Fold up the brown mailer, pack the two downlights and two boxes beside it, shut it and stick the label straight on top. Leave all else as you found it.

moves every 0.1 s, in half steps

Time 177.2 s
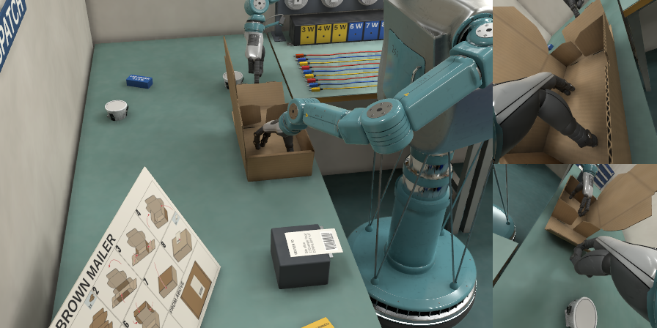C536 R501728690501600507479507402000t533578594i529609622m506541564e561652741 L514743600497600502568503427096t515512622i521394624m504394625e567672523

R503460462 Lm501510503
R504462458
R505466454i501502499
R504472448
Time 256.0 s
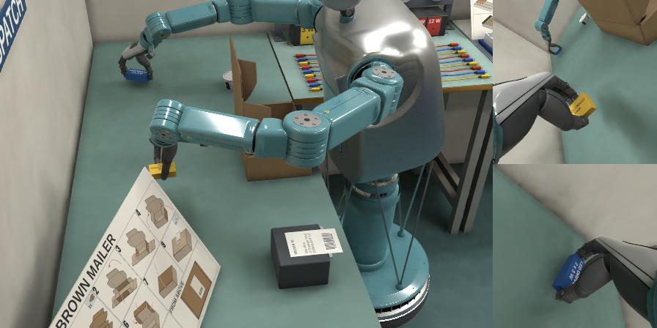C536 R402734709505598517405500531075t515501625i521591626m504592626e491683719 L443711541483598496520500402036t515479625i521429626m504429625e522667504

R500410500
R500406500
R500410500
R500422500
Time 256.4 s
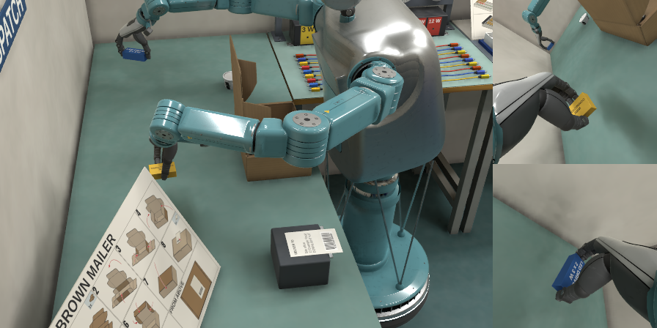C536 R402715709505598517405500531075t515501625i521591626m504592626e491675720 L443711541483598497520500402036t515479625i521429626m504429625e522667504

R500454500
R500484500
hold
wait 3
R499500498
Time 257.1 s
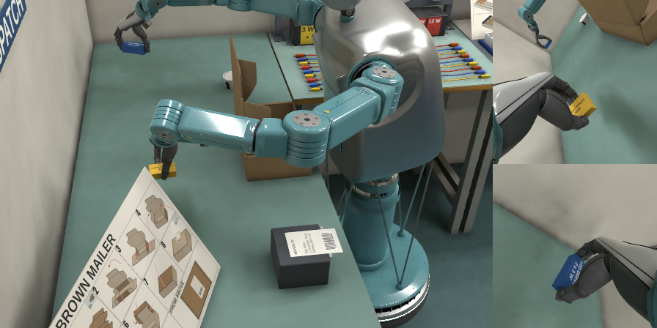C536 R402711709505598517405500531075t515501625i521591626m504592626e490673719 L443711541483598496520500402036t515479625i521429626m504429625e522667504

hold
hold
hold
B497500500
B488501500
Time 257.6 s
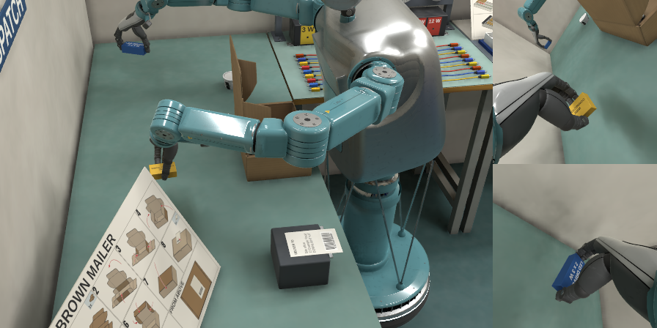C536 R402712708506598517405500531075t515501625i521591626m504592626e491673719 L444711541483599497520500402036t515479625i521429626m504429625e523667504

B475501500
B463501500
B453501500
B446501500
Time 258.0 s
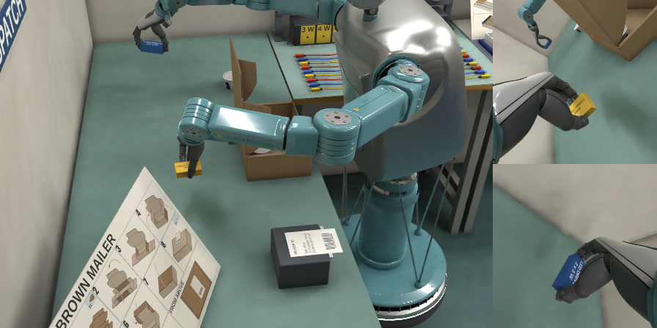C536 R420711710506598517405500531075t515501625i521591626m504592626e506673720 L462711543483598497520500402036t515479625i521429626m504429625e538667506

B440501500
B438501500
B438501500
B442501500
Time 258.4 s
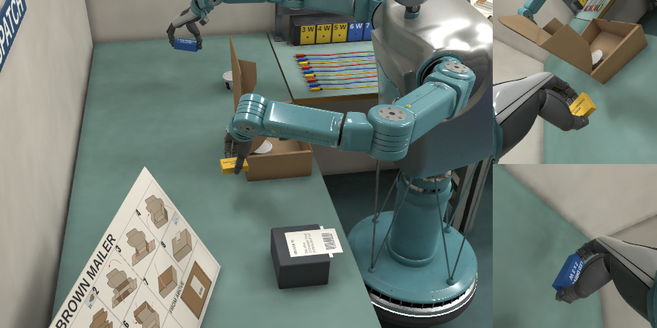C536 R448711713505598517405500531075t515501625i521591626m504592626e533673724 L489711546483598497520500402036t515479625i521429626m504429625e565667509

B448502500
B456501500
B466501500
B477500500
